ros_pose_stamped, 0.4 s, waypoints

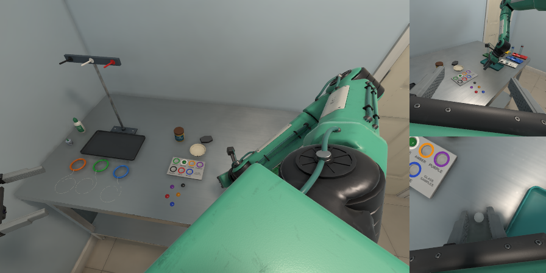R 340 -409 825, 48 -14 -87, -26 -97 1, 31. L 530 75 1113, -23 -96 -15, -96 25 -10, 110. Camera 111 -58 1513, 49 -49 -73, -71 -71 0
right_pose: {position: {x: 0.3404, y: -0.4086, z: 0.8248}, orientation: {x: 0.958, y: -0.124, z: 0.257, w: 0.039}}
right_gripper: {position: 0.0314}
left_pose: {position: {x: 0.5304, y: 0.0750, z: 1.1127}, orientation: {x: 0.436, y: -0.619, z: 0.431, w: 0.491}}
left_gripper: {position: 0.1100}

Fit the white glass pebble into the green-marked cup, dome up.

right_pose: {position: {x: 0.3407, y: -0.4087, z: 0.8135}, orientation: {x: 0.958, y: -0.124, z: 0.257, w: 0.039}}
left_pose: {position: {x: 0.5304, y: 0.0750, z: 1.1126}, orientation: {x: 0.436, y: -0.619, z: 0.431, w: 0.491}}
